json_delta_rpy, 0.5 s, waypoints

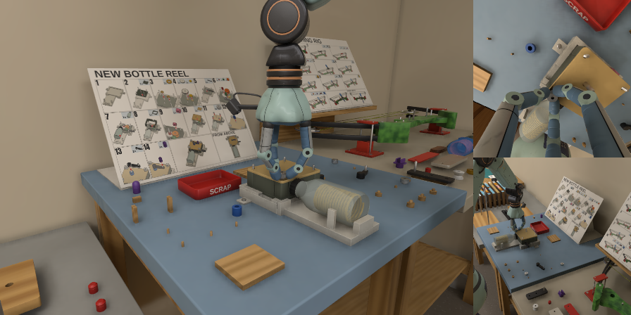R 344 234 75, 0 1 -100, 11 -99 -1, 10, tips 0 -12 146, 13 2 145, -10 10 146. Base. Camera -22 610 243, 77 -58 -26, -60 -80 -1

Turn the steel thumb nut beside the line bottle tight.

{"arm": {"position": {"x": -0.4, "y": -0.2, "z": 0.1}, "rotation": {"roll": -0.1, "pitch": 0.2, "yaw": -8.0}, "grip": 0.09, "thumb": {"thumb_x": 1.0, "thumb_y": 21.6, "thumb_z": -14.0}, "index": {"index_x": -23.8, "index_y": -7.7, "index_z": -15.4}, "middle": {"middle_x": 17.5, "middle_y": -27.2, "middle_z": -18.9}}, "base": {"forward": 0.0, "left": 0.1, "turn_left": 0.0}}
